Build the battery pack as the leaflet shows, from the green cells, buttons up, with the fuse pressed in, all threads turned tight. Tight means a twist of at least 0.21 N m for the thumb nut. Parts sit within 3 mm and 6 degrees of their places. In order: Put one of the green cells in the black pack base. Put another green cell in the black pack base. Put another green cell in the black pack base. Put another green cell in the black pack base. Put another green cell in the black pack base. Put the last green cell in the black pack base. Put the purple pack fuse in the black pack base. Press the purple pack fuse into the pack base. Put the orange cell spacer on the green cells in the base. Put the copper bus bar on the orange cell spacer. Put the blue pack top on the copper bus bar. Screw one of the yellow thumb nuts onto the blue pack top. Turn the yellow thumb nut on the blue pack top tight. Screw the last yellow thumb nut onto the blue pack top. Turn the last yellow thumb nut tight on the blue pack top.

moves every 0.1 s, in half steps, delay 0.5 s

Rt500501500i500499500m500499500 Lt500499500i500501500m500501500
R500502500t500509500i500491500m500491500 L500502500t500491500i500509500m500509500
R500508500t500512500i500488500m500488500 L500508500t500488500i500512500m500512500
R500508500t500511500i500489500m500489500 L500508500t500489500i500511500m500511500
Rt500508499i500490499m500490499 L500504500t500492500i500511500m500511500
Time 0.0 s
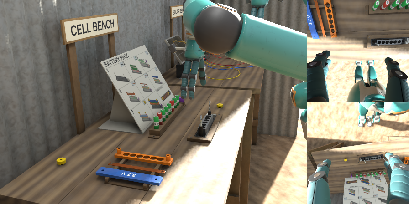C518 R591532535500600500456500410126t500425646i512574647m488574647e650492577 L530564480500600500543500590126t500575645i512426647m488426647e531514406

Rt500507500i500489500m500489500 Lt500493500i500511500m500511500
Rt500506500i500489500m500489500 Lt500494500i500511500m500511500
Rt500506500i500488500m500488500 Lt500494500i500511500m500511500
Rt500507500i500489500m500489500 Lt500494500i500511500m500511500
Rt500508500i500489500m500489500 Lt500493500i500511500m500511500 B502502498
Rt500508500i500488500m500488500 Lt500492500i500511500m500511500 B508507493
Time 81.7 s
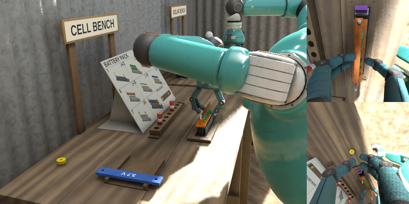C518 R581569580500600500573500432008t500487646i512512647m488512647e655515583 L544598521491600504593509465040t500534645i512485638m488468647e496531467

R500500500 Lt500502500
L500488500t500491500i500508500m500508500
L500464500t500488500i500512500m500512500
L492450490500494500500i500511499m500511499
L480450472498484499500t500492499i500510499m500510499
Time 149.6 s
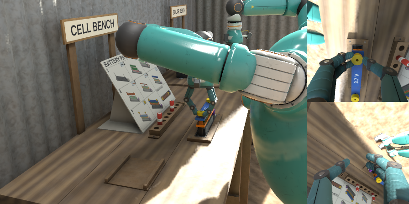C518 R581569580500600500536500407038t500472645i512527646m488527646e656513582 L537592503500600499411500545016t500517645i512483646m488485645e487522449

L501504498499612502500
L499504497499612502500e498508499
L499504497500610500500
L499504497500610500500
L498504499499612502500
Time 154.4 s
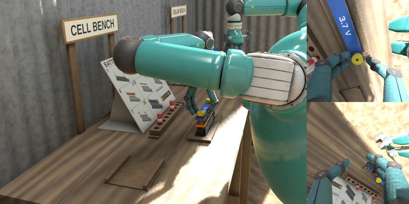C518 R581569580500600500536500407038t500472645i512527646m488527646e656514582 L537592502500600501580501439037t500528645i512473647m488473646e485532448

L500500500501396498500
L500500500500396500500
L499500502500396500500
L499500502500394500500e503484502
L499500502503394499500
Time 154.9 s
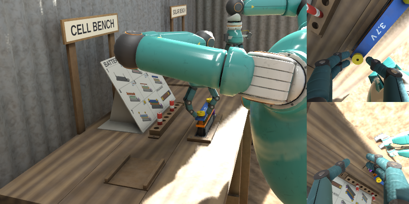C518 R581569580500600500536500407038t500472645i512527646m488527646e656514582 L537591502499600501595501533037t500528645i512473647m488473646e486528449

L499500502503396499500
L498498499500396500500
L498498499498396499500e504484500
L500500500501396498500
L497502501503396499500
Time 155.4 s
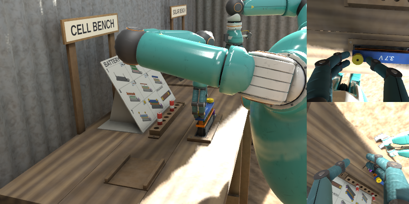C518 R581569580500600500536500407038t500472645i512527646m488527646e656514582 L537592503498600500525501597037t500528645i512473647m488473646e486526450

L498504499501396498500
L498502499500396500500e502482497
L498502499500394500500
L500500500501394498500
L501502498501396498500
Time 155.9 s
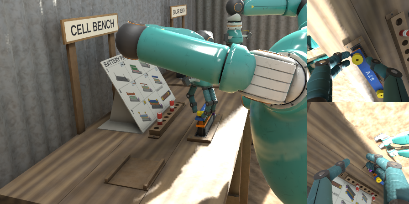C518 R581569580500600500536500407038t500472645i512527646m488527646e656513582 L537591502499600499433500575037t500528645i512473647m488473646e487522449

L501502498501404498500
L500500500500440500500
L498500499500478500500
hold
L500500500
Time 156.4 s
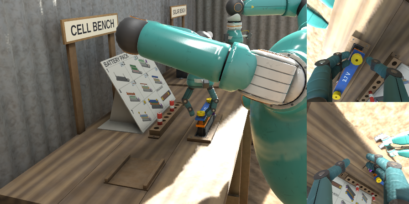C518 R581569580500600500536500407038t500472645i512527646m488527646e656514582 L536592502500600499401500486037t500528645i512473647m488473646e488519448

Lt500496500i500505500m500504500
Lt500488500i500512500m500512500
hold
Lt500495498i500505498m500504499
Lt500489495i500510496m500509497
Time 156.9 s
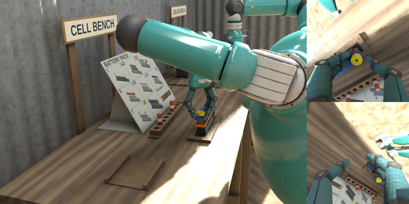C518 R581569580500600500536500407038t500472645i512527646m488527646e656514582 L536592502501600500413500451037t500528645i512473647m488473646e488518448

Lt500481491i500515493m500514494
L500500500500506500500t500480492i500516494m500515494
L500498500500544500500m500515494
L499498502499584502500e500508504
L499498502499600502500
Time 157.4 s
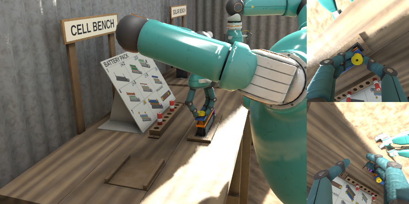C518 R581569580500600500536500407038t500472645i512527646m488527646e656514582 L536592502501600500413500451021t500520645i512481647m488481647e488518448

L501498503499604502500
L501500503499604502500
L502498501500604500500e501510505
L502498501500606500500
L502500501499606502500
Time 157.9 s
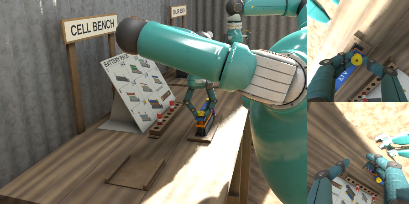C518 R581569580500600500536500407038t500472645i512527646m488527646e656514582 L536592502500600499400500491018t500517644i512483646m488482646e488519448

L502500501499604502500
L502498501499604502500e499506502
L502498501499606502500
L502498501499606502500
L501498498500604500500
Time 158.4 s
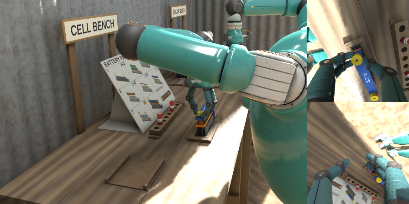C518 R581569580500600500536500407038t500472645i512527646m488527646e656514582 L536592503499600499437500578018t500518645i512483646m488482646e487523449

L501498498500604500500e498506496
L501500498499604502500
L501498498499606502500
L501498498500606500500
L501498498500604500500
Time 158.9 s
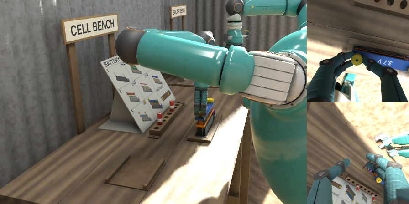C518 R581569580500600500536500407038t500472645i512527646m488527646e656514582 L537592503498600500530501595018t500517645i512483646m488482646e487526450

L499500497499604502500
L498498499499606502500e500504500
L498498499499606502500
L498498499500604500500
L498498499500604500500
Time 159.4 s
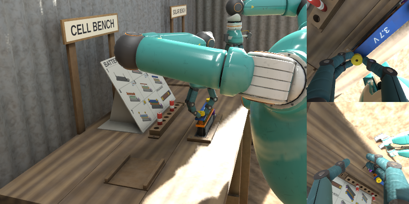C518 R581569580500600500536500407038t500472645i512527646m488527646e656513582 L537592502499600501596501528018t500517645i512483646m488482646e486529449

L498498499499604502500e500504500
L498498499499606502500
L500498500499606502500
L497500501500604500500
L497498501500604500500
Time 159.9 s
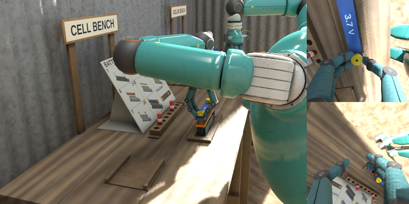C518 R581569580500600500536500407038t500472645i512527646m488527646e656514582 L537592502500600502577501436018t500517645i512483646m488482646e485532448

L499498502499606502500e501502503
L500498500499598502500
L500498500500560500500
L500500500500522500500
hold
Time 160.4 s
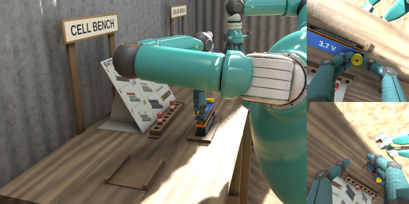C518 R581569580500600500536500407038t500472645i512527646m488527646e656514582 L537592502501600501489501401018t500517645i512483646m488482646e484535448

L500498500
hold
hold
hold
L500496500
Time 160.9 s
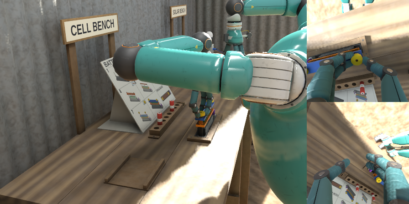C518 R581569580500600500536500407038t500472645i512527646m488527646e656514582 L536592502501600500437500422018t500517645i512483646m488482646e485536448

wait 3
Lt500491497i500508498m500508498
Lt500501500i500501500m500501500
Lt500501500i500499500m500499500
Lt500502500i500497500m500498500
Lt500503499i500496499m500496499
Lt500507500i500492500m500493500
Lt500507500
hold
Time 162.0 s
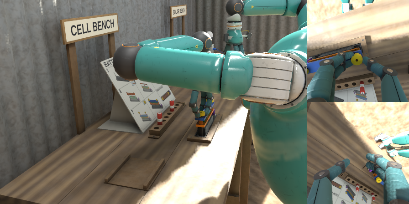C518 R581569580500600500536500407038t500472645i512527646m488527646e656514582 L536592502501600500437500422020t500519645i512482647m488481647e485536449

Li500498500
hold
L502500501500478500500m500499500
L503498499500436500500
L501498498501406498500
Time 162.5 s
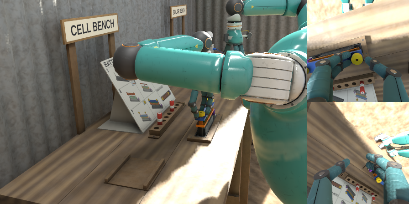C518 R581569580500600500536500407038t500472645i512527646m488527646e656514582 L536592502501600500437500422035t500526645i512474647m488475646e485535448

L501498498501396498500e500486496
L503498499501394498500
L502496501500396500500
L502498501500396500500
L502498501501394498500e502484501
L502498501501396498500
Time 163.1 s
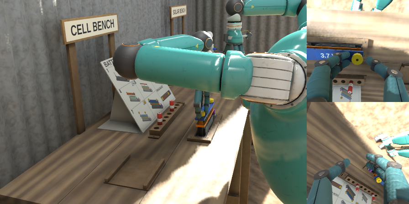C518 R581569580500600500536500407038t500472645i512527646m488527646e656514582 L537592502501600501474501404037t500528645i512473647m488473646e484535448

L499498502500396500500
L501498503500396500500
L502500501501394498500
L502500501501394498500e505486503
L499500502500396500500
